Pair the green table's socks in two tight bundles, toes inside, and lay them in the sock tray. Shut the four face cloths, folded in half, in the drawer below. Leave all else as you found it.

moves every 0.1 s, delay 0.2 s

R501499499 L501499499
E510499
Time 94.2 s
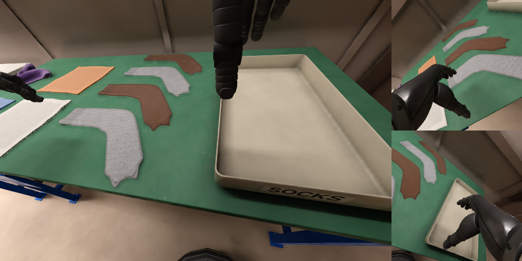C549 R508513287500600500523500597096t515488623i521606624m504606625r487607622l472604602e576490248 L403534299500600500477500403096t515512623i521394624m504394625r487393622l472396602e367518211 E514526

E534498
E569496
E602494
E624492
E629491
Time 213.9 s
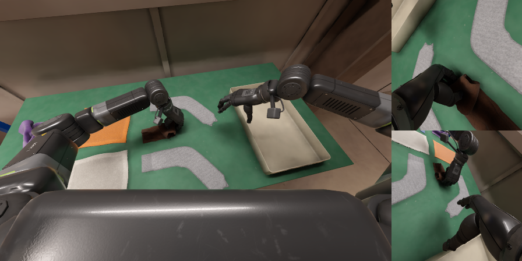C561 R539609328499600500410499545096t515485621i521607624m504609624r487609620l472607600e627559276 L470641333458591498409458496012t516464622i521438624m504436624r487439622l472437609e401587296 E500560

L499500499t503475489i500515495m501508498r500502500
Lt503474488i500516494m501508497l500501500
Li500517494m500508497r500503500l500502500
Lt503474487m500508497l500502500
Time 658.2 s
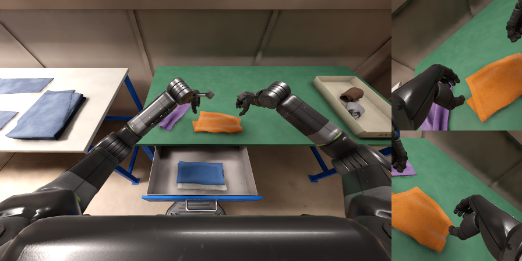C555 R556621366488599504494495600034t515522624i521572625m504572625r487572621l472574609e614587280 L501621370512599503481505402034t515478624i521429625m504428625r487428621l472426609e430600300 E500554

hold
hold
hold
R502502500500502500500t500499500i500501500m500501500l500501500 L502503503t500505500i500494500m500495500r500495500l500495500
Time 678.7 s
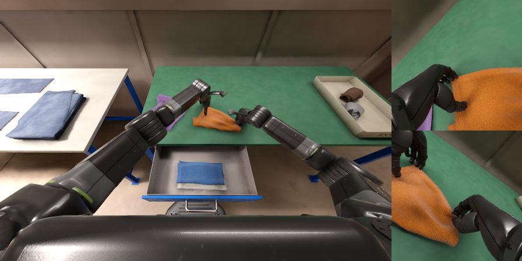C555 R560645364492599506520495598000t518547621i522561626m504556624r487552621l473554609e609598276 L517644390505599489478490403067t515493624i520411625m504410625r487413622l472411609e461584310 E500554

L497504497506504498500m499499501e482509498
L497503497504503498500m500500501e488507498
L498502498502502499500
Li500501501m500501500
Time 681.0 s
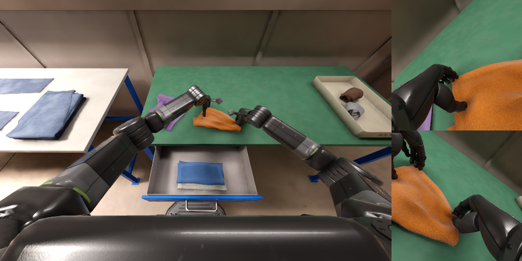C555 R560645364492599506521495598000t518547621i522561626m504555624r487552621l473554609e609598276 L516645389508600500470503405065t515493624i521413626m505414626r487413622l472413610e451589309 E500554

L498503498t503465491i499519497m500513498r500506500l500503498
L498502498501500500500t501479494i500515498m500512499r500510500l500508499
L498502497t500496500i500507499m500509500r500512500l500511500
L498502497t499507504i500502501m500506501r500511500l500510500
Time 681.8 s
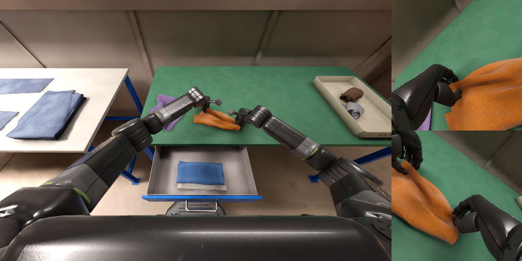C555 R560645364492599506521495598000t518547621i522561626m504555624r487552621l473554609e610598276 L516646388508600501470504405012t517461621i520435624m504433624r487433622l473431609e449591308 E500554

L498504497500500500500t499505502i500498501r500503500l500503500
L498504497t500498500i500501500m500500501r500505500l500505500
L498504496t501489498i500506499m500502500
L498504497500500500500t502480493i500512497m500506498
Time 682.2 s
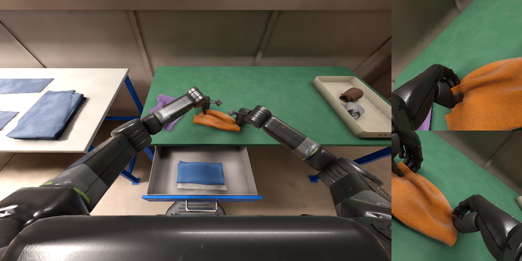C555 R560645364492599506521495598000t518547621i522561626m504555624r487552621l473554609e610598276 L516645388508600502469504405024t516470623i521430625m504431624r487430622l472428609e448591308 E500554

L498503497t503473489i499515496m500508498l500501500
L498503497t502479490i499513496m500507498r500502500l500502500
L497502497500500500500t502483492m500506499l500503500
L497503497t502483492i500513496m500506499r500503500l500503500
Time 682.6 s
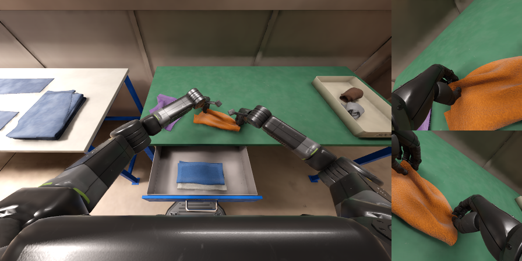C555 R560645364492599506520495598000t518547621i522561626m504555624r487552621l473554609e610598276 L516646387509600502469505405003t517455619i521438623m504436623r487435622l472433609e447592308 E500554

L497503497501500500500t502483491i500514496r500503500l500503500
L498503497t502482491i500515496m501507499r500503500
L498503497i499515495l500502500
L498504497t502481490i499516495m500508498r500502500l500502500
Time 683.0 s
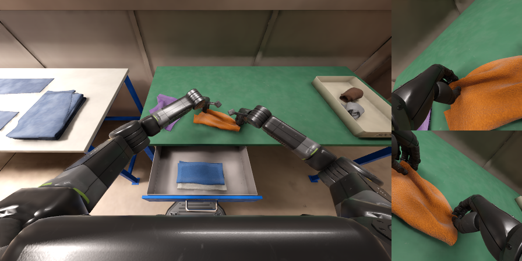C555 R560645364492599506520495598000t518547621i522561626m504555624r487552621l473554609e610598276 L516646386509600503469506405001t517454620i521438624m504437623r487438622l472436609e446593307 E500554

L498504497t502480489i499516494r500502500
L498504497
Lt502479489m501508497l500501500
hold
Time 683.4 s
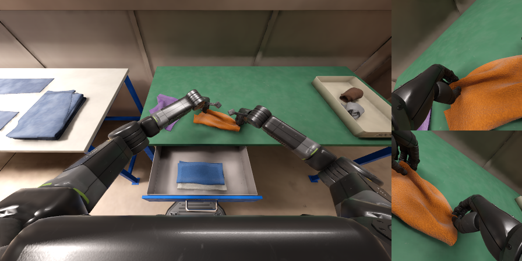C555 R560645364492599506520495598000t518547621i522561626m504555624r487552621l473554609e610598276 L515646386509599504469507405001t517454620i521438625m504438624r487441622l472439609e446593307 E500554

Li499517494
Lr500501500
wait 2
R500497498 L498499497499502500500l500501500
R500490498499501500500 L497493495498504500500
R501480499499502501500 L496484494497507499500
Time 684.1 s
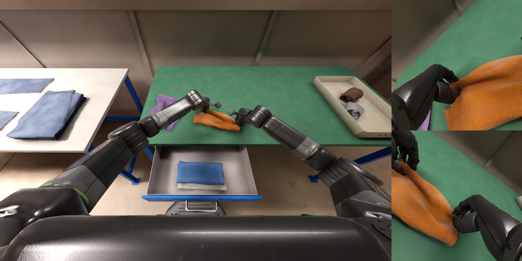C555 R560645364492599506520495598000t518547621i522561626m504555624r487552621l473554609e610598276 L515646386509599504469507405001t517454620i520438625m505438624r487442622l472440609e445593307 E500554

R501471500500503501500 L496475492497509498500
R501466499500502502500 L497471490497509498500
R500466498 L496470488497507498500
R500467498499498501500 L496472486498501499500
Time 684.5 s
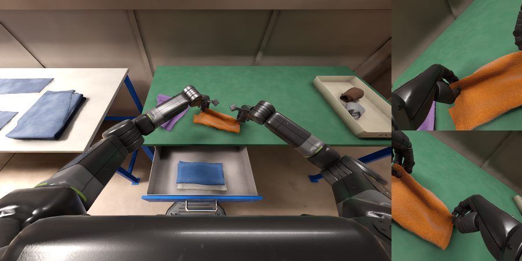C555 R561638363491599506523497597000t518547621i523561626m504555624r487552621l473554609e610596276 L514640383511599500461504408001t517454620i520438625m505438624r487442622l472441609e441592307 E500554

R500467497498495500500 L496472484498496500500
R500467496498492500500 L496472482498493500500
R499468495498491500500 L495472481498492500500
R499469494499491501500 L495473479498492500500e490494502
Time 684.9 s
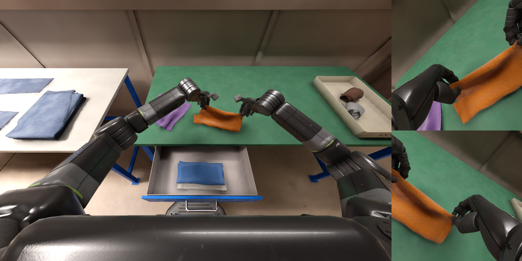C555 R561626363489599504520498598000t518547621i523561626m504555624r487552621l473554609e613592277 L513629378511599497460502408001t517454620i520438625m505438624r487442622l472441609e436590308 E500554

R499470493499492501500 L495474479498492501500
R499471492498493500500 L496474479498493501500
R499472491497493500500e506484504 L496474479498493501500
R498472491498494500500 L496474479498494500500
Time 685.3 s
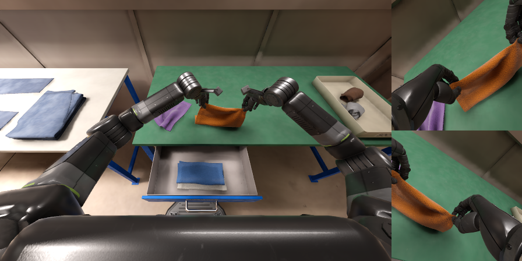C555 R561615361488599501509500600000t518547621i523561626m504555624r487552621l473554609e616587278 L512619370511599496470500404001t517454620i520438625m505438624r487442622l472441609e432588309 E500554

R498473490498494501500t501523487 L496475479497495500500
R497474488497495500500 L496475478497495500500t503478489
R497475487497495500500 L496475478497495501500
R496476485497495500500 L496476477497495501500m500509497
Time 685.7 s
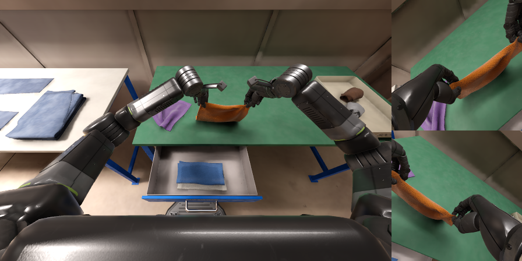C555 R560605357488599497501503600000t518547621i523561626m504555624r487552621l473554609e618581279 L510610362512599494478497402001t516454620i520438625m505438624r487442622l472441609e430586309 E500554

R496477485498495501500 L497477478497495500500i500518493r500501500
R497481487498496500500 L497480481498496500500t503478488l500501500
R497486489498497500500 L498485485498497500500m500510496
R498492494 L498492492
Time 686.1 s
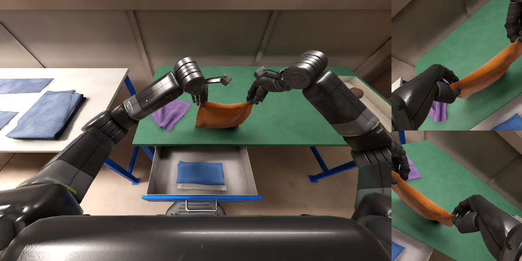C555 R559596352488599493494506600000t519547621i523561626m504554624r487552621l473554609e619578280 L509601354512599492485494401001t517454621i521438625m504438625r487443622l472441609e430584310 E500554

R498496497 L499496496
hold
hold
hold
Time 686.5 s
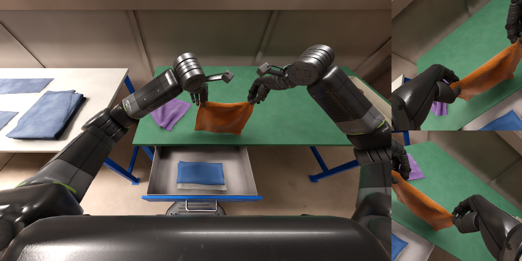C555 R559594350488599491493508599000t519547621i523561626m504554624r487552621l473554609e619576281 L509599352512599491487492401001t517454621i522438625m504439625r487443622l472442609e431583311 E500554

hold
hold
L499498499
hold
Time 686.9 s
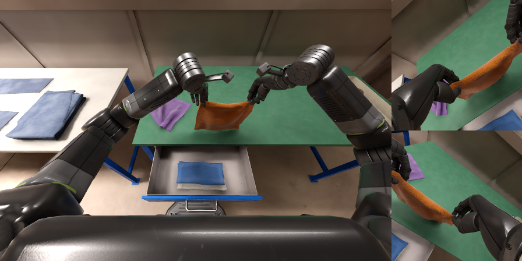C555 R559594350488599491493508599000t519547621i523561626m504554624r487552621l473554609e619576281 L509599351512599491487492401001t517454621i522438625m504439625r487443622l472442609e431583311 E500554

hold
hold
hold
hold
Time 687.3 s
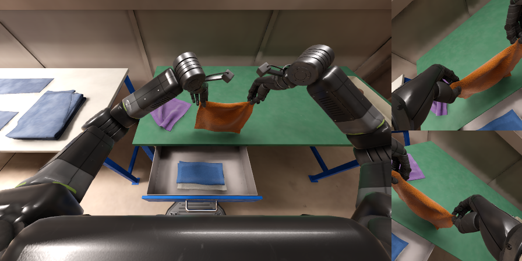C555 R559594350488599491493508599000t519547621i523561626m504554624r487552621l473554609e619576281 L509598351512599491487492401001t517454621i522438625m504439625r487443622l472442609e431582311 E500554

hold
hold
hold
hold
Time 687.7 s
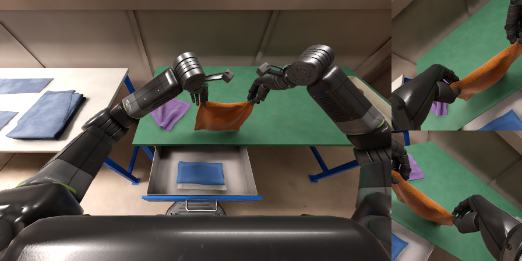C555 R559594350488599491493508599000t519547621i523561626m504554624r487552621l473554609e619576281 L509598352512599491487492401001t517454621i522438625m504439625r487443622l472442609e431582311 E500554

hold
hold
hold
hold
